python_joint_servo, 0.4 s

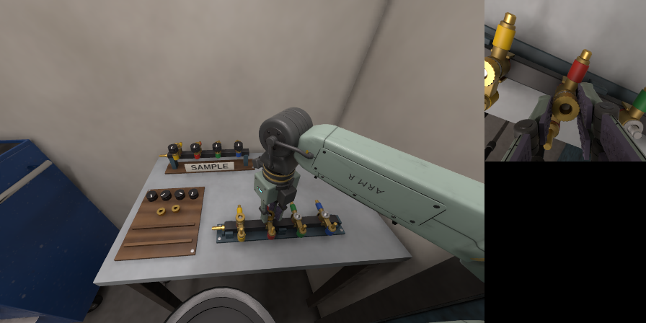R joints 113 109 -61 136 -56 95 19, 445 -169 85, -1 0 -100, 18 -98 0, 24. Torso joints 586. Base. Camera 237 -26 468, 73 -23 -64, -30 -95 0
arm.servo_j([1.981, 1.909, -1.059, 2.380, -0.970, 1.656, 0.328])
arm.gripper.move(0.024)
torso.move(0.586)
base.move(0.000, 0.000, 0.000)

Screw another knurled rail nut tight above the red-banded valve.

arm.servo_j([1.979, 1.901, -1.053, 2.378, -0.972, 1.659, 1.182])
arm.gripper.move(0.034)
